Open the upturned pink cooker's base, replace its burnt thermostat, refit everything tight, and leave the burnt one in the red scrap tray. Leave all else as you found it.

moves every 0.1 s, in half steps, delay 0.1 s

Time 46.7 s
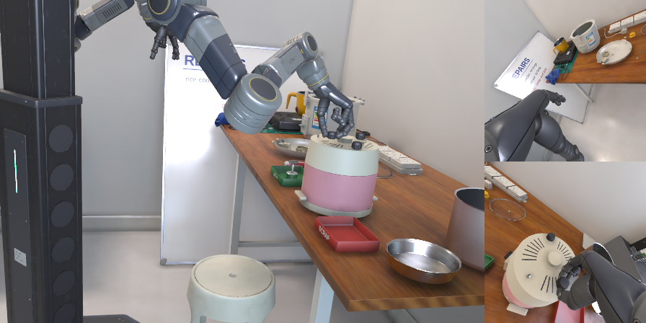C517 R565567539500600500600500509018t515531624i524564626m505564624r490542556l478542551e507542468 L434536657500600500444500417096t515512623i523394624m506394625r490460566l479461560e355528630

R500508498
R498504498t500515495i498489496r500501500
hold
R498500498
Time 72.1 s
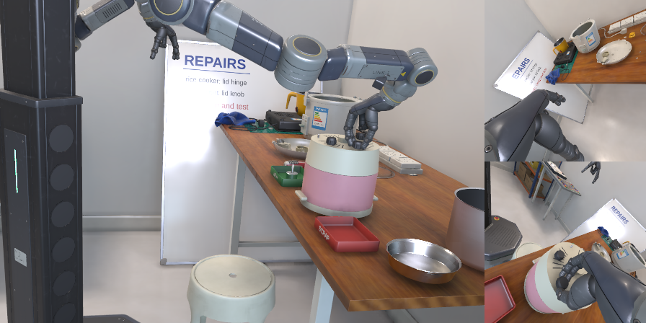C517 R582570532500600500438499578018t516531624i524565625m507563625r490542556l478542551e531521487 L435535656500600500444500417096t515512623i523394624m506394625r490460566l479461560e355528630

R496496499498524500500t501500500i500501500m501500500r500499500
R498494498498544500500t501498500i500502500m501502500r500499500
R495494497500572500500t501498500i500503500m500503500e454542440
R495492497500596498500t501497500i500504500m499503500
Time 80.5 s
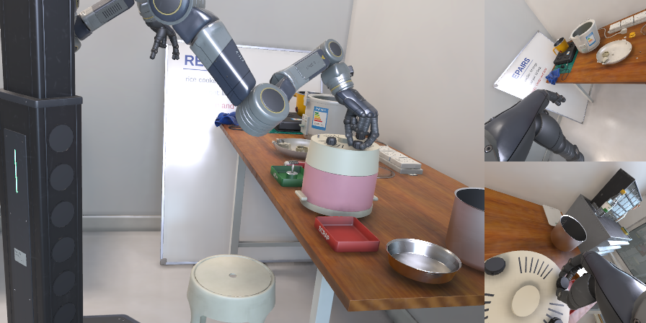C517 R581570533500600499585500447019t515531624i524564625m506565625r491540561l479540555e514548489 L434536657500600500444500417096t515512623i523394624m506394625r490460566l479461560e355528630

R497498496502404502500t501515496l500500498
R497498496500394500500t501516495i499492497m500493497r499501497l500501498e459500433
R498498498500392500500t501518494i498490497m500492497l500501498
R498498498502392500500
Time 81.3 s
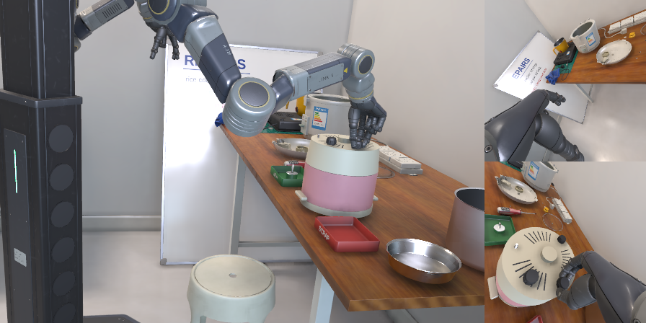C517 R581570532500600499559501581018t516531624i523564625m506565625r490542556l478542551e506544468 L434535656500600500444500417096t515512623i523394624m506394625r490460566l479461560e355528630

R500498498502390500500
R500498498500390500500
R500498500500390500500
R500498500502404500500
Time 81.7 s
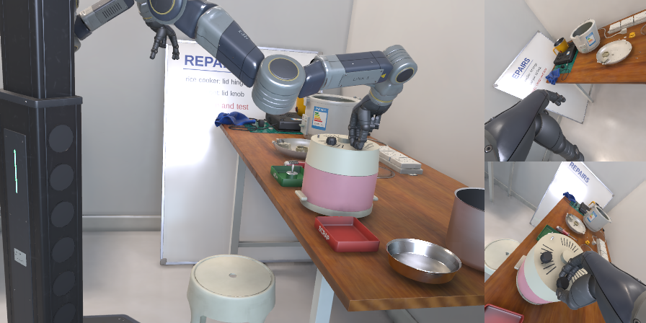C517 R581570532499600499481501598018t516531624i523564625m506565625r490543556l478542551e520532474 L434535656500600500444500417096t515512623i523394624m506394625r490460566l479461560e355528630

R498498500502424500500
R498498500500452500500
R498498500500478498500
hold
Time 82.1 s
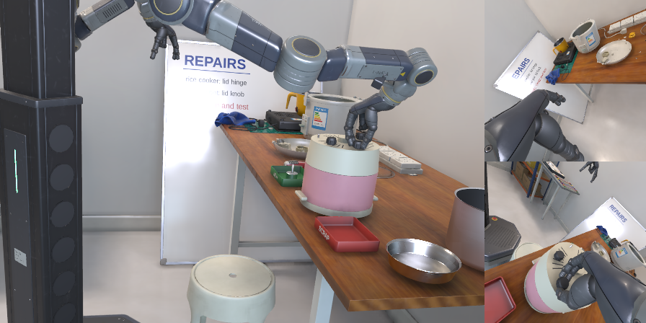C517 R582570532499600500438499578018t516531624i523564625m506564625r490543556l478542551e531522487 L435535656500600500444500417096t515512623i523394624m506394625r490460566l479461560e355528630

hold
R498498498498502500500t500516495i499491497m500493497
R498498498498506500500t500508498i500496499m500496499e501496496
R498498498500510500500t500499500i499500500m499500500e496500488
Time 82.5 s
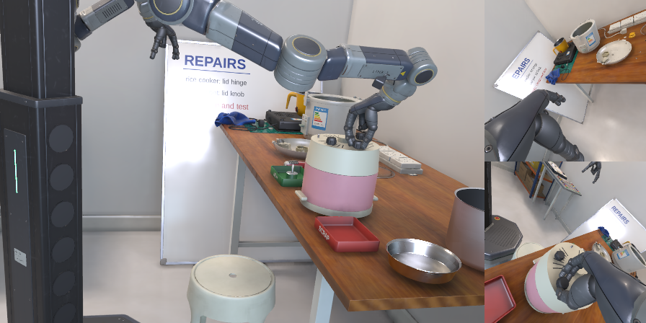C517 R581570532500600500437500578019t516531624i524564625m506564625r490543556l478542551e531521487 L434535656500600500444500417096t515512623i523394624m506394625r490460566l479461560e355528630

R496496499500524500500t500499500i499502500m500502500e486512476
R496496499500544500500t500497500i500503500m500503500
R498494498500572498500t500497500i500504500m500504500
R496494499500596498500t500495500i500504500m500504500r500498502l500499502e437558431
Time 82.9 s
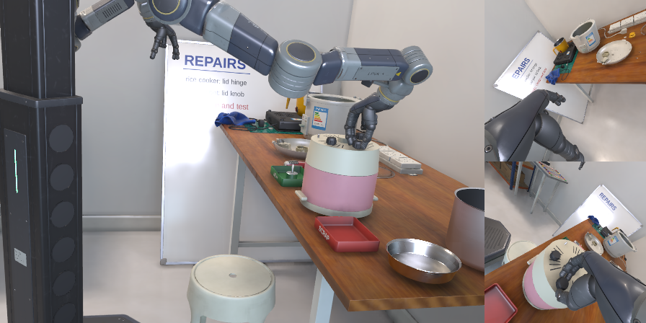C517 R581570532499600499459500591024t516528624i524567626m506567625r490543556l478542551e528524482 L434535657500600500444500417096t515512623i523394624m506394625r490460566l479461560e355528630

R496494499500606500500m500502500r500499504
R494496499500608500500r500497504l501498505
R494496503500608500500r500499506l500499504
R495498505502606500500r500500504l500500503e446558504
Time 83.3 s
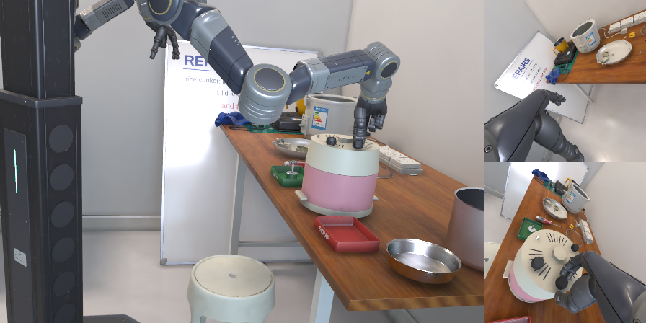C517 R581569531500600499537501593032t516524624i523570626m506570625r490540560l478540555e513537469 L434535656500600500444500417096t515512623i523394624m506394625r490460566l479461560e355528630

R496498503500604500500r500500504l500500502
R496498501500604500500t499500500
R496498501500606500500r500500502l500500501
R498500500498608500500l501500501
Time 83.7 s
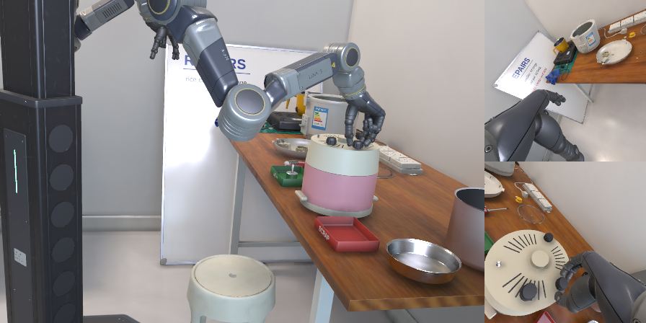C517 R581569532499600500587501549032t515523624i523570626m506570625r490540565l478540558e504547471 L434535657500600500444500417096t515512623i523394624m506394625r490460566l479461560e355528630

R498500502498610500500r500500501e539504559
R498500502498608500500
R500502500498594500500l500499501
R498506500496572501500
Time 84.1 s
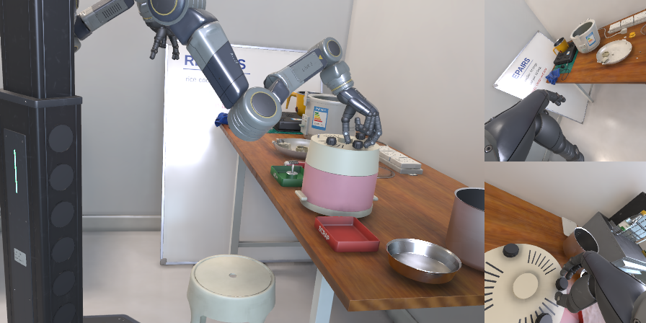C517 R581569533500600501593500462032t515523624i523570626m506570625r490540566l479540559e510549483 L434535657500600500444500417096t515512623i523394624m506394625r490460566l479461560e355528630

R496504499496542503500
R496500499498516500500
R498498498500504500500
R498500498
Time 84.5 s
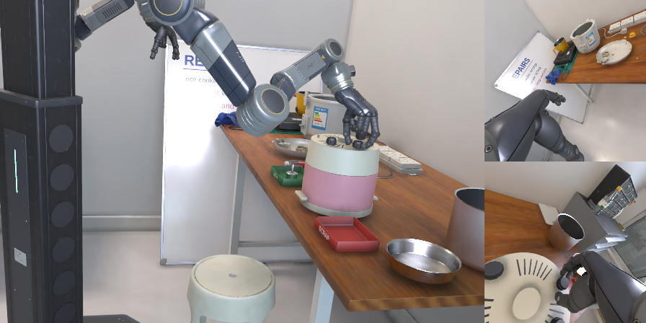C517 R581570533500600500579500439032t515523624i523570626m506570625r490540566l479539559e514548491 L434535657500600500444500417096t515512623i523394624m506394625r490460566l479461560e355528630

Rt500503500i500497500m500498500
Rt500505500i500494500m500495500
Rt500505500
Rt500505500i500495500m500495500
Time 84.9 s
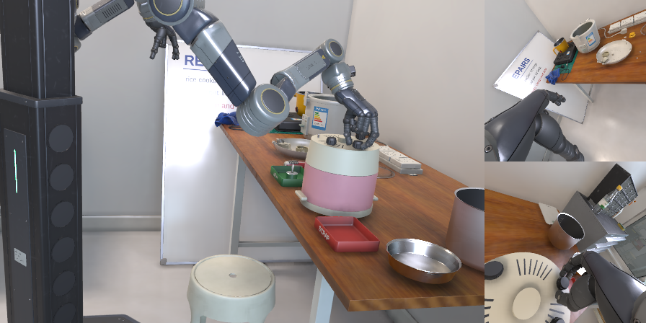C517 R581570533500600500579500439027t515526624i523567626m506568625r490540566l479539559e515548491 L434535657500600500444500417096t515512623i523394624m506394625r490460566l479461560e355528630

R498498498t500501499i500498499m500499499
Rt501506498i500496498m500497498r500500499l500500499
Rt501513496i499493497m500495497r500500497l501500497
Rt502517495i499491497m500493497
R498496500500498500500r500500497l501501497e503494495
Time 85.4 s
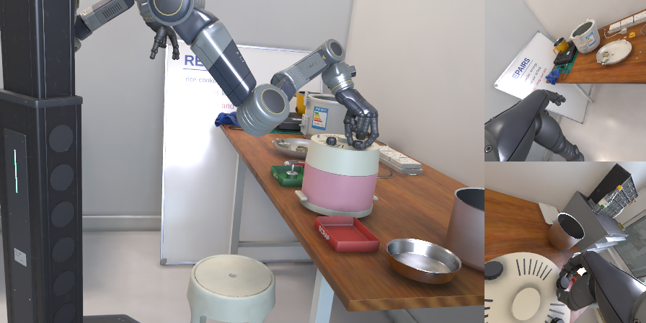C517 R581570532500600500579500439019t515531624i524565625m506565624r490540564l479539557e515548491 L434535656500600500444500417096t515512623i523394624m506394625r490460566l479461560e355528630

R498496498500480500500i499490498m500493498r500500497e495498483
R498498498500458500500r500500497l500500498
R498498498502430500500r500500497l500500498
R498498498502406500500r500500497l500500498e457508434
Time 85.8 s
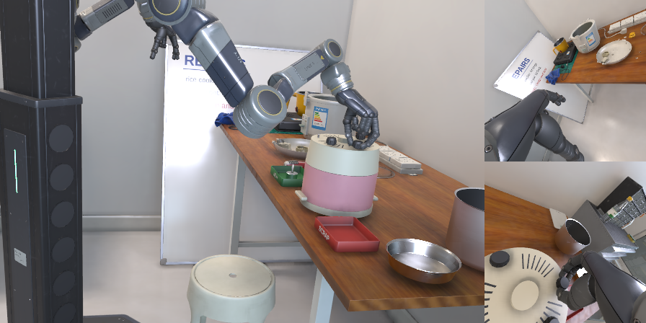C517 R581570532499600499591500458018t515531624i524565625m506564624r491540561l479540555e513549488 L434535657500600500444500417096t515512623i523394624m506394625r490460566l479461560e355528630

R498498498502394500500
R498498498500390500500r499501498l500501498
R498498498500392500500e486478450
R498498498502394500500
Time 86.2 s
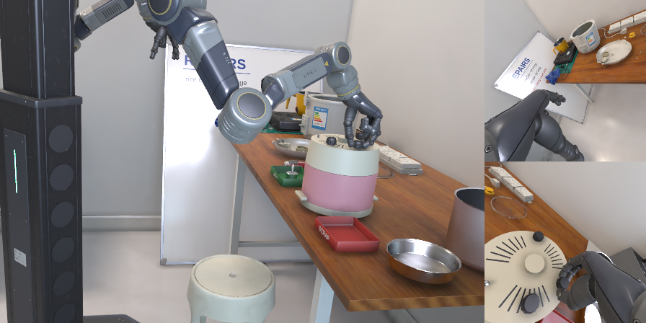C517 R581570532499600499594501535018t515531624i524565625m506564624r490541558l479540552e505549474 L434535656500600500444500417096t515512623i523394624m506394625r490460566l479461560e355528630

R498498498502396500500m500494498r500501499l500501499
R498498498502396500500
R498498498502394502500
R498498498500390502500r500502499
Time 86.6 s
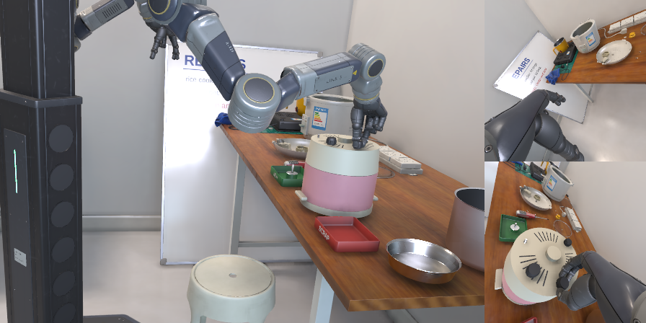C517 R581570532500600499542501591018t515531624i524565626m506564625r490542557l478542551e508541469 L434535657500600500444500417096t515512623i523394624m506394625r490460566l479461560e355528630

R498498498500390500500
R498498500502390500500e578430559
R498496500502402500500
R500492498502424500500
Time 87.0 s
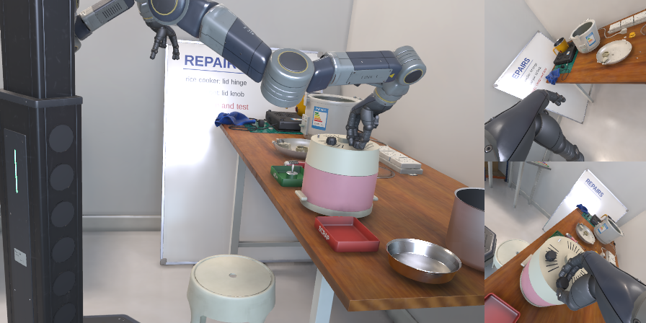C517 R581570532499600500463500593018t515531624i524565626m506564625r490543556l478542551e524528477 L435536657500600500444500417096t515512623i523394624m506394625r490460566l479461560e355528630

R498494498500452500500
R496496501500480498500
hold
hold
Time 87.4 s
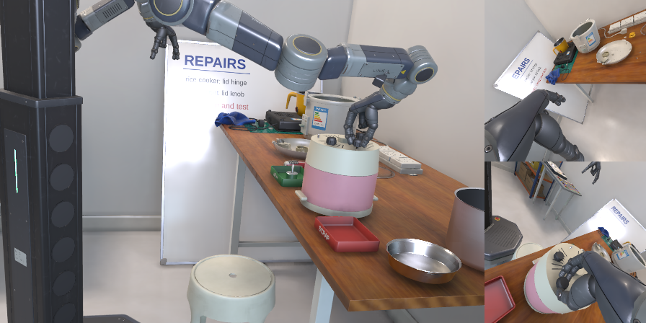C517 R581569532500600500437500578018t515531624i524565626m506564625r490543556l478542551e531521487 L435535657500600500444500417096t515512623i523394624m506394625r490460566l479461560e355528630

hold
R498496498
R498490498
R498478498500502500500
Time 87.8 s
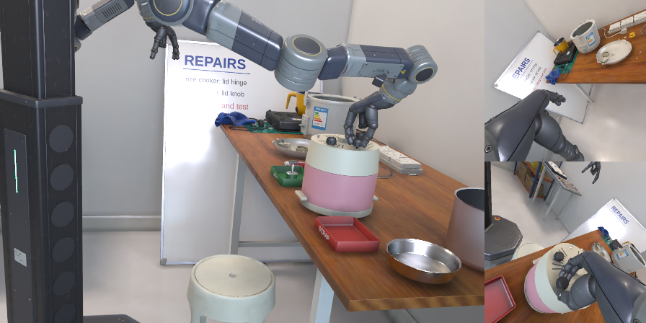C517 R581569532500600500437500578018t515531624i524565626m506564625r490543556l478542551e531521487 L434535656500600500444500417096t515512623i523394624m506394625r490460566l479461560e355528630

R500468502500510500500
R507472509500542500500
R513482518500574500500e473526456
R516492522500590500500
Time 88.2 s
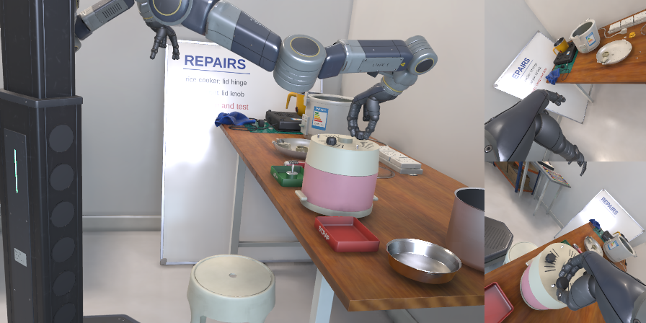C517 R583564533500600500456500590018t515531624i524565626m506564625r490543556l478542551e530521484 L434535657500600500444500417096t515512623i523394624m506394625r490460566l479461560e355528630

R518496524500594500500
R518498524500594500500
R518498524500594500500e468532475
R518498526500594498500e475522484
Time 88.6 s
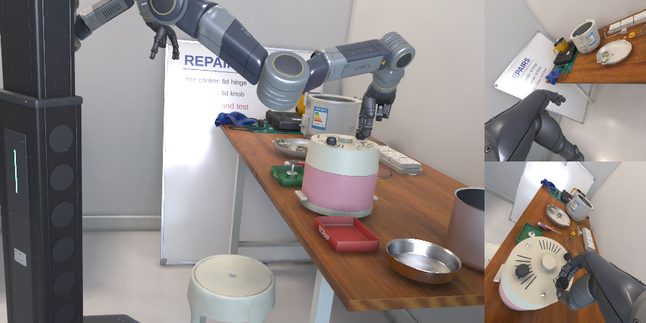C517 R587563538499600499524501597018t515531624i524565626m506564625r490543556l478542551e522530475 L434535656500600500444500417096t515512623i523394624m506394625r490460566l479461560e355528630

R518498524500594498500e485518496
R516504524500594500500e496516511
R516512522500586500500e506514523
R508526515500554500500e503514522
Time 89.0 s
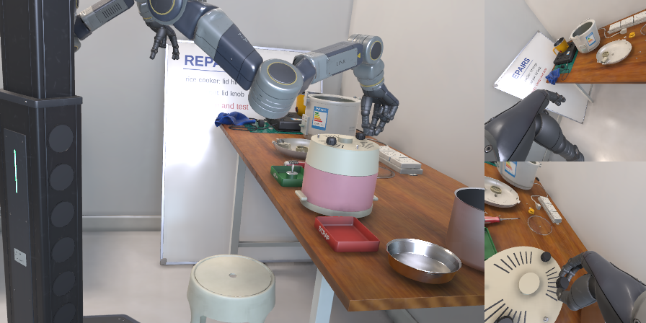C517 R592564544499600500581501559018t515531624i524565626m506564625r490543556l478542551e518534474 L434535656500600500444500417096t515512623i523394624m506394625r490460566l479461560e355528630

R503536506500522500500t503515495i498490496e494516511
R500528498
R497514496
R498506498500500498500
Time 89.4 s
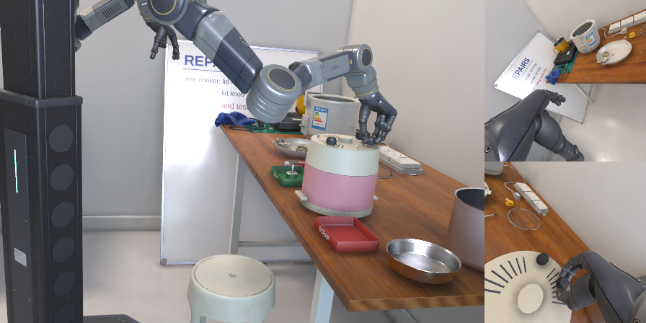C517 R593570545499600500589501545018t516531624i524564625m506564625r490543556l478542551e518537477 L434535657500600500444500417096t515512623i523394624m506394625r490460566l479461560e355528630

R498504500
hold
hold
hold
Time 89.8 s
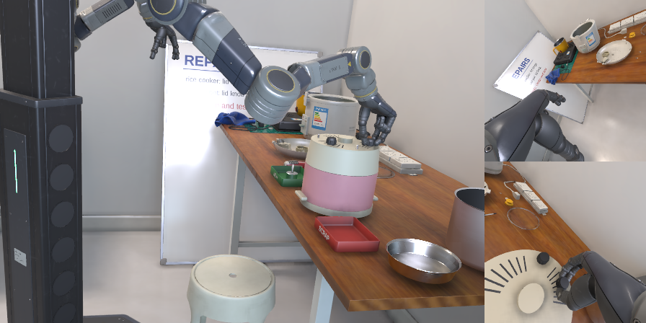C517 R593571545500600500589500545018t516531624i524564625m506564624r490543556l478542551e518538477 L434535657500600500444500417096t515512623i523394624m506394625r490460566l479461560e355528630

Rt501508498i499495499m500497499
Rt500499500i500499500m500499500
Rt500499500i500501500m500502500
Rt500498500i500503500m500503500
Rt500497500i500504500m500504500
Rt500495500i500505500m500505500r500499502l500499501
Rt500495500i500506500m500505500r500497503l501497503
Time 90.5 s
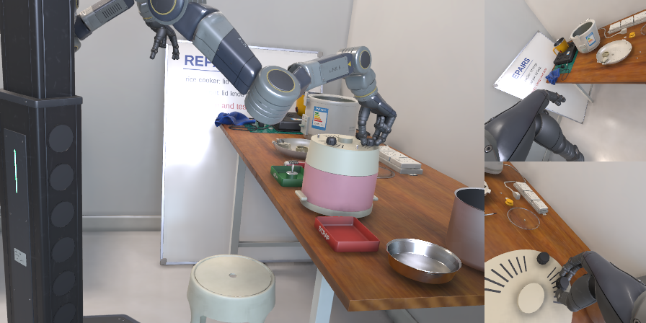C517 R593571545500600500589500545025t516528624i524567625m506567625r490543556l478542551e518538477 L434535657500600500444500417096t515512623i523394624m506394625r490460566l479461560e355528630

Ri499505500r500499505l501498505
Ri499504500r500499503l500499503
Rt499499501m500501501r500500502l500500502
R498494498i500502501r500501503l500501503
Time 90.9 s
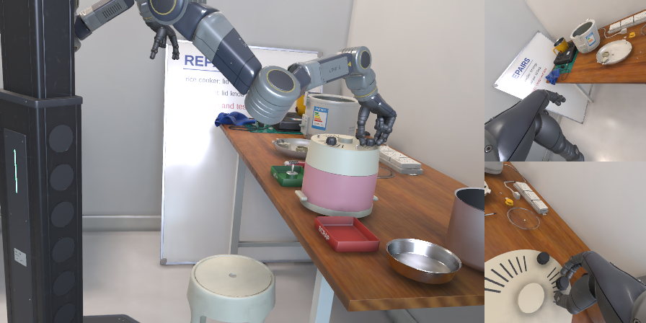C517 R593571545500600500589500545035t516523624i523573625m506572625r490541561l479539555e518538477 L434535656500600500444500417096t515512623i523394624m506394625r490460566l479461560e355528630

R498488498i500499500r500499505l501500504
R498474502500508500500i500497500
R497460507500524500500
R495464517500546500500
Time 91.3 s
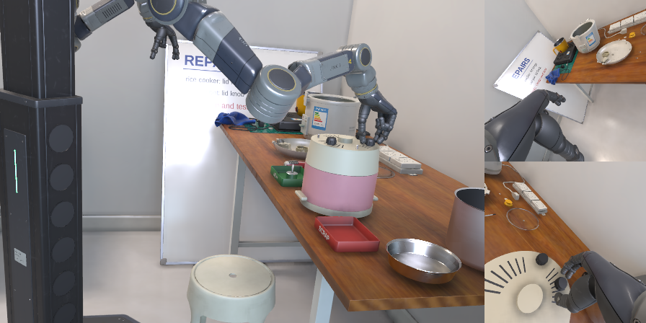C517 R593569545500600500590500543036t515522625i523573625m506572626r490540565l479539559e518537477 L434535656500600500444500417096t515512623i523394624m506394625r490460566l479461560e355528630

R496482529500574500500e535486555
R495496535500592500500e541484581
R496498537498598500500e540482601
R496498537498598500500e536476614
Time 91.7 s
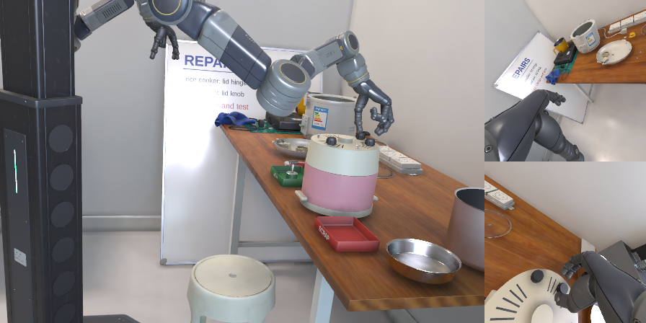C517 R592564551499600500600501494035t515522625i523572625m506572626r490540566l479539559e525534488 L434535656500600500444500417096t515512623i523394624m506394625r490460566l479461560e355528630

R496498537498598498500e529468623
R495496533498594498500e519462625
R495498531500586500500e509458620
R496500525500568500500e501458599
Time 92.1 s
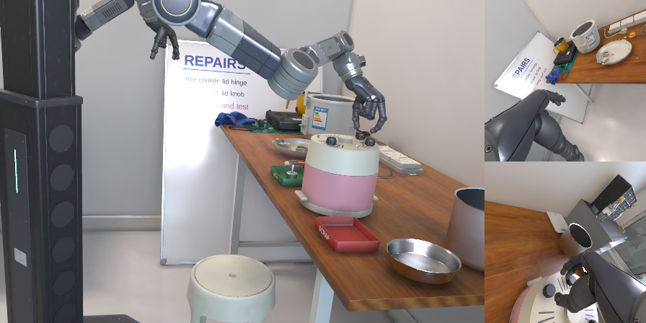C517 R592564559500600500570500429035t515522625i523572625m506572626r490540566l479539559e531528513 L434536657500600500444500417096t515512623i523394624m506394625r490460566l479461560e355528630

R496500515500544498500
R497502505500524498500
hold
R498500498
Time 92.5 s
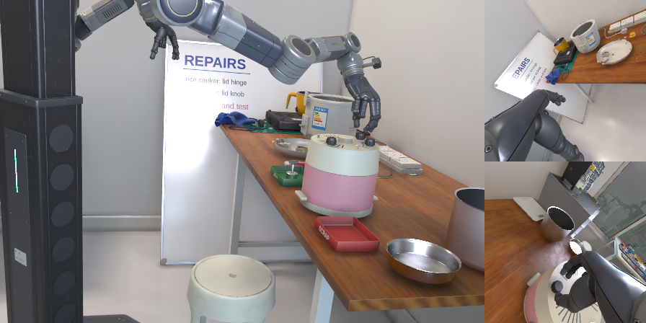C517 R591565563500600500539500408035t515522625i523572625m506572626r490540566l479539559e531522528 L434536657500600500444500417096t515512623i523394624m506394625r490460566l479461560e355528630

hold
hold
hold
R498506498
R496512499
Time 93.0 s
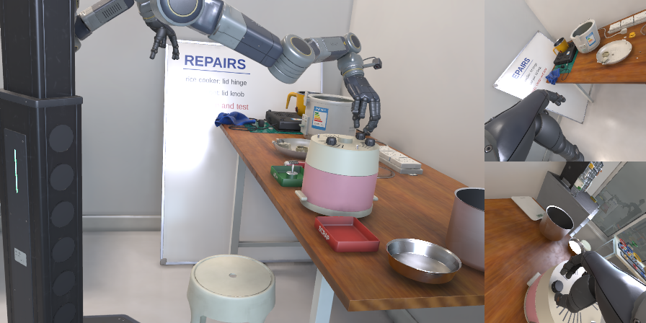C517 R591565563500600500539500408035t515522625i523572625m506572626r490540566l479539559e530522528 L434535657500600500444500417096t515512623i523394624m506394625r490460566l479461560e355528630

R494520499
R496522501
R498518500
R498512498
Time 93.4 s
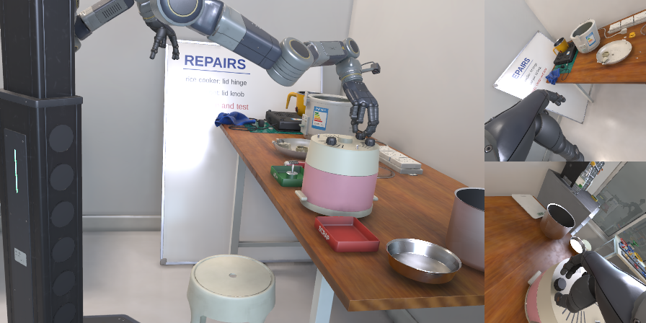C517 R591569563500600500539500408035t515522625i523572625m506572626r490540566l479539559e530524529 L434535657500600500444500417096t515512623i523394624m506394625r490460566l479461560e355528630

hold
hold
R498498498
hold
Rt500506500i500496500m500495500
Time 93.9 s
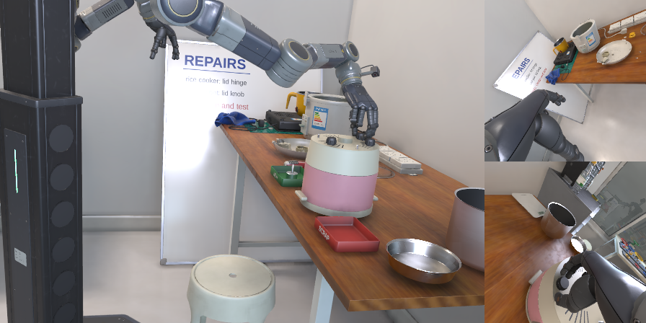C517 R591571563500600500539500408035t515522625i523572625m506572626r490540566l479539559e529524529 L434535657500600500444500417096t515512623i523394624m506394625r490460566l479461560e355528630

Ri500490500m500494500
Rt500506499i500495500m500494499
Rt500505500i500495500m500494500
Rt501511497i500495498m500495498r500500499
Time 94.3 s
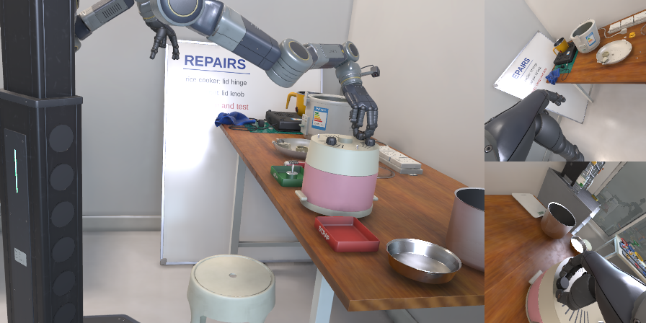C517 R591571563500600500539500408023t515528624i523566626m506566625r490540566l479539559e529524529 L434535657500600500444500417096t515512623i523394624m506394625r490460566l479461560e355528630

Rt503526490i498487496m499488495r500500497l500500498
R498500498500496500500t505536482i497482493m499483491
R498498498500478500500t504532485i498483494m499485493r500500497l501500497
R498498498500454500500t504532486i498482494m499484493r500500497
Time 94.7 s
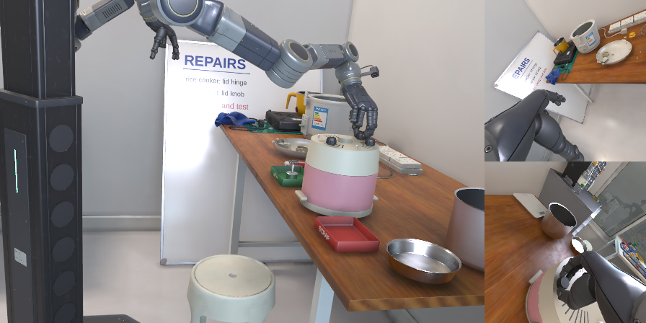C517 R591571563500600500542500409017t515532623i523565625m506564625r490540563l479539557e529525528 L434536657500600500444500417096t515512623i523394624m506394625r490460566l479461560e355528630

R498498498500424500500t504531486r500500497l501501498
R497498496502402502500t503530487r500500497l500500498e495538400
R497498496502394502500t502523491i497487496m501488495r500500497l500500498
R497498496500392500500l500500498e484522397
